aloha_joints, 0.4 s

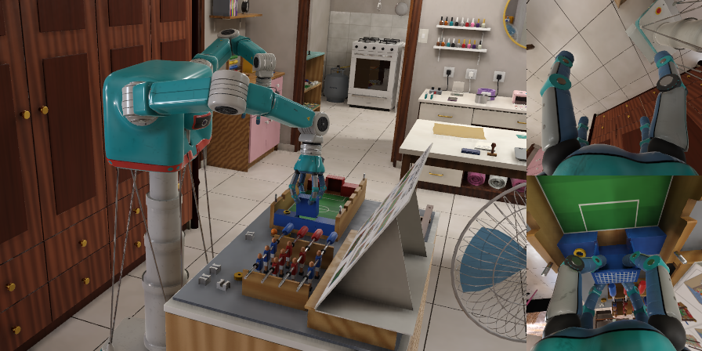R joints 98 48 -104 84 99 -78 112, 525 -262 111, 1 -25 -97, 50 -84 22, 35, tips 0 -24 123, 24 0 123, 0 25 123, -26 0 123. L joints 85 106 -78 142 -75 80 -36, 271 361 186, -1 0 -100, 0 -100 0, 126, tips 0 73 123, 73 0 123, 0 -73 123, -73 0 123. Torso joints 494. Base. Camera 649 -1681 675, -16 93 -33, 98 19 4
[1.477, 1.844, -1.360, 2.486, -1.305, 1.401, -0.632, 1.00, 0.000, 0.073, 0.123, 0.073, 0.000, 0.123, 0.000, -0.073, 0.123, -0.073, 0.000, 0.123, 1.715, 0.831, -1.822, 1.464, 1.728, -1.360, 1.950, 0.28, 0.000, -0.024, 0.123, 0.024, 0.000, 0.123, 0.000, 0.025, 0.123, -0.026, 0.000, 0.123, 0.494, 0.000, 0.000, 0.000]

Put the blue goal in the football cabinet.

[1.477, 1.844, -1.359, 2.487, -1.305, 1.401, -0.631, 1.00, 0.000, 0.073, 0.123, 0.073, 0.000, 0.123, 0.000, -0.073, 0.123, -0.073, 0.000, 0.123, 1.709, 0.862, -1.825, 1.522, 1.692, -1.319, 1.984, 0.28, 0.000, -0.023, 0.123, 0.024, 0.000, 0.123, 0.000, 0.025, 0.123, -0.024, 0.000, 0.123, 0.494, 0.000, 0.000, 0.000]
